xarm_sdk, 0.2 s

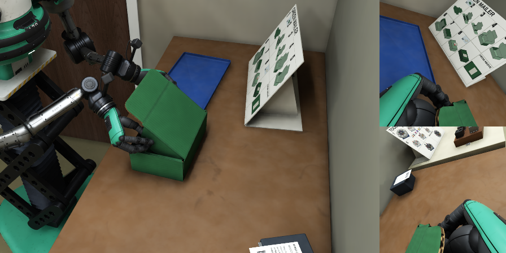R 502 -110 898, 82 31 -48, 18 -94 -28, 0, tips 17 39 124, 23 53 126, 4 53 126, -13 51 121, -27 49 109. L 502 109 906, 83 -29 -48, -18 -95 27, 0, tips 15 -39 124, 24 -52 124, 7 -54 125, -10 -43 56, -22 -42 51. Base. Camera 880 -891 1656, -24 73 -64, 95 31 0
right.set_servo_cartesian([501.9, -110.5, 897.9, -149.2, -56.3, -15.3])
right.set_gripper_position(0)
right.move_thumb(16.5, 39.0, 124.1)
right.move_index(23.1, 52.6, 126.4)
right.move_middle(3.6, 53.2, 125.5)
right.move_ring(-12.7, 51.2, 121.2)
right.move_little(-27.4, 48.9, 109.3)
left.set_servo_cartesian([501.9, 109.4, 905.8, 150.2, -56.4, 14.9])
left.set_gripper_position(0)
left.move_thumb(15.0, -39.3, 124.1)
left.move_index(23.7, -51.8, 124.0)
left.move_middle(7.1, -53.5, 125.2)
left.move_ring(-9.8, -43.2, 56.0)
left.move_little(-21.7, -41.8, 50.6)
base.move(0.0, 0.0, 0.0)

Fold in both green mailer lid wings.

right.set_servo_cartesian([500.5, -108.6, 896.8, -148.2, -57.1, -15.2])
right.move_thumb(18.2, 67.0, 111.1)
right.move_index(20.0, 36.4, 119.3)
right.move_middle(3.8, 48.4, 123.0)
right.move_ring(-12.4, 46.5, 120.0)
right.move_little(-27.5, 48.9, 109.3)
left.set_servo_cartesian([500.6, 106.6, 898.5, 149.3, -56.5, 14.6])
left.move_thumb(18.1, -66.7, 112.1)
left.move_index(21.3, -42.8, 120.2)
left.move_middle(4.6, -37.0, 116.4)
left.move_ring(-10.0, -43.5, 55.9)
left.move_little(-21.3, -41.8, 50.5)
